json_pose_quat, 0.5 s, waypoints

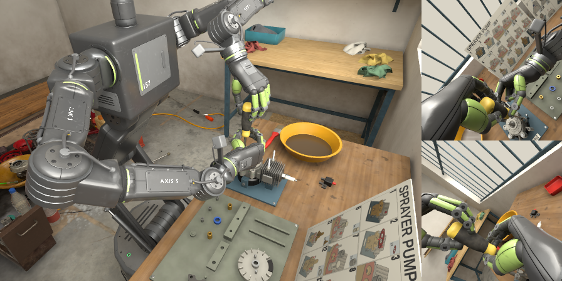R 429 -41 1038, -44 90 -2, 90 44 -8, 17, tips 15 30 124, 23 61 125, 5 62 125, -10 43 56, -22 42 51. L 423 -39 1101, 0 1 -100, -93 36 1, 21, tips 17 -32 124, 21 -68 125, 3 -67 125, -13 -62 122, -28 -64 109. Base. Camera 627 -635 1476, -37 71 -60, 89 45 -2
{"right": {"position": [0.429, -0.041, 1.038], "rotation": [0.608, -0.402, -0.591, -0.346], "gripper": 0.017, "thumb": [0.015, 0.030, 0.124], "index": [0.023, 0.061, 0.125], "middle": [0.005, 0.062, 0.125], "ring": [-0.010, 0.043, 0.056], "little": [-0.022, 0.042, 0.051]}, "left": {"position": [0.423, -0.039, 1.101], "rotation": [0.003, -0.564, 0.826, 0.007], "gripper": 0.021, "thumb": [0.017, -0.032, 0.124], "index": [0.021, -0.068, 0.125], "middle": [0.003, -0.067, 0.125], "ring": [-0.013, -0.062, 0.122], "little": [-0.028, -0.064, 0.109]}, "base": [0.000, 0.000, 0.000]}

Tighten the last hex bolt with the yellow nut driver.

{"right": {"position": [0.427, -0.042, 1.036], "rotation": [0.570, -0.464, -0.547, -0.401], "gripper": 0.001, "thumb": [0.019, 0.068, 0.106], "index": [0.020, 0.039, 0.116], "middle": [0.005, 0.040, 0.113], "ring": [-0.011, 0.042, 0.056]}, "left": {"position": [0.423, -0.039, 1.103], "rotation": [0.001, -0.475, 0.880, 0.002], "gripper": 0.006, "thumb": [0.019, -0.068, 0.106], "index": [0.020, -0.044, 0.116], "middle": [0.004, -0.053, 0.120]}}
